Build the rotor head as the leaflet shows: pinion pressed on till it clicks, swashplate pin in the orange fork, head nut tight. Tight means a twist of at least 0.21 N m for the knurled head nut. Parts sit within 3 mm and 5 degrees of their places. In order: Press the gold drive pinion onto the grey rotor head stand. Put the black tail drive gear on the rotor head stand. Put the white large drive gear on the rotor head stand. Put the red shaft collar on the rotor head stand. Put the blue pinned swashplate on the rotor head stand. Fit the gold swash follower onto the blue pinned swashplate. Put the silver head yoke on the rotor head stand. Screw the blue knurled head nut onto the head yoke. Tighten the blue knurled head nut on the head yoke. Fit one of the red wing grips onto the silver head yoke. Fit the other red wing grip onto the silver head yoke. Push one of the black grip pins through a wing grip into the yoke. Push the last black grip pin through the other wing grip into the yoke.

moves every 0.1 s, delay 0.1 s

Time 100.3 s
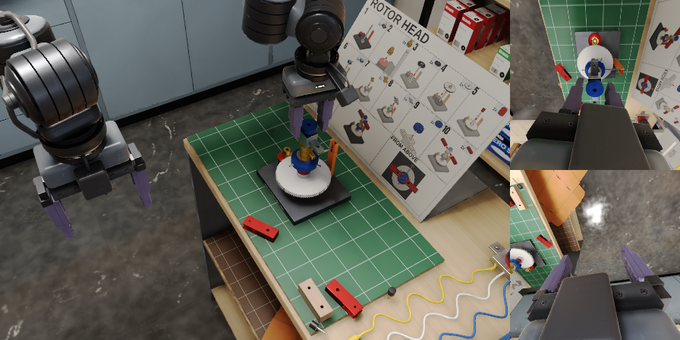C549 R449628339500600500412500452094e384583401 L522650402500600500587500549032e491580473

L500500500500482500500
hold
hold
L500500500500523500490
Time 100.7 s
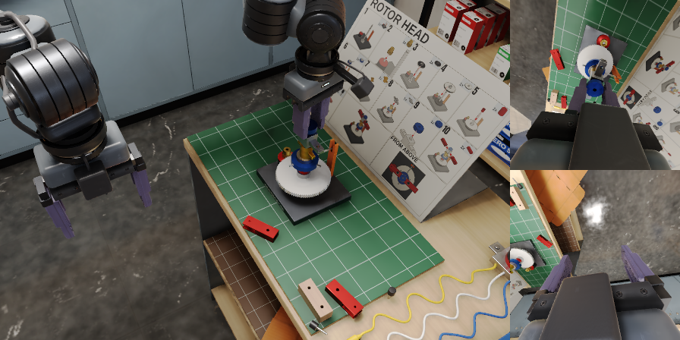C549 R449628339500600500412500452094e384583401 L523650402500600500578500562031e491580473

L500500500500545500500
L500500500500552500500
L500500500500553500500
L500500500500554500500
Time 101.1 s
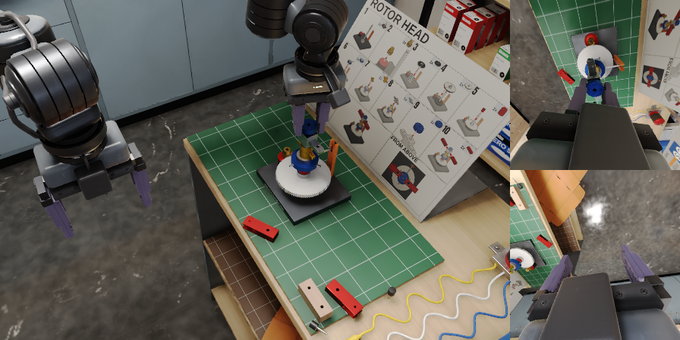C549 R449628339500600500412500452094e384583401 L522650402500600500600500493031e494578479

L500500500500554500500
L501500500500553500500
L501500500500553500500
L501500500500553500500
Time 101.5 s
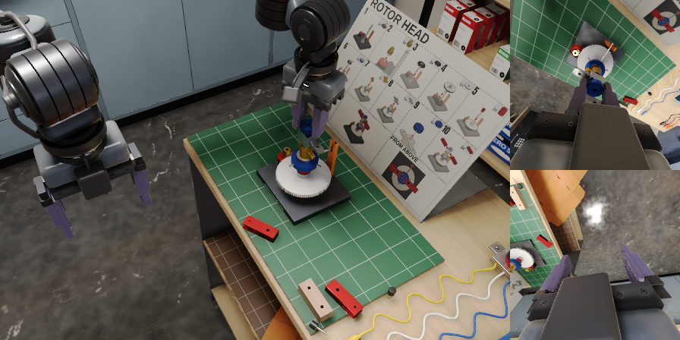C549 R449628339500600500412500452094e384583401 L522650402500600500563500422031e495577484

L501500500500553500500
L501500500500553500500
L501500500500553500500
L501500499500553500500
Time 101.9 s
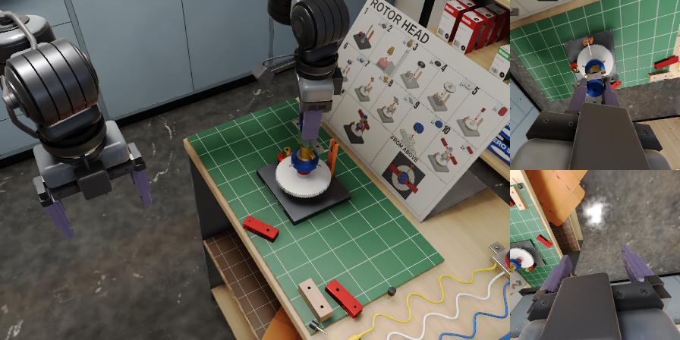C549 R449628339500600500412500452094e384583401 L522650402500600500487500401031e495576486

L501500499500553500500
L501500499500553500500
L501500499500553500500
L501500499500553500500
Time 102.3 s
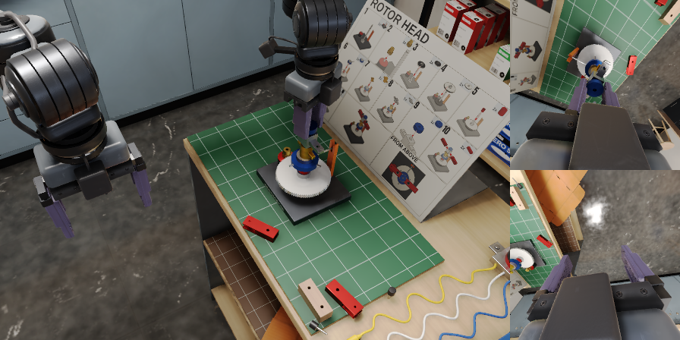C549 R449628339500600500412500452094e384583401 L522650402500600500425500434031e495576486

L501500499500553500500
L501500499500553500500
L500500499500553500500e513505493
L500500499500553500500
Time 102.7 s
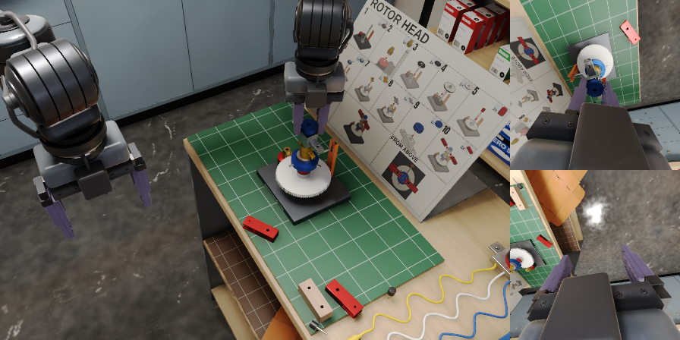C549 R449628339500600500412500452094e384583401 L522650402500600500402500519031e499577484

L500501499500553500500
L500501499500553500500
L500501499500553500500
L500501499500553500500e517504493
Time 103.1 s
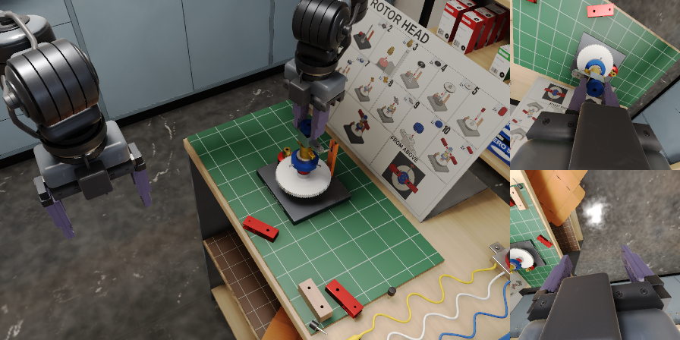C549 R449628339500600500412500452094e384583401 L523650402500600500446500584031e505579480

L500501499500553500500e511503496
L500501499500553500500e507501498
L500501499500553500500e506500499
L500501500500553500500e504500499
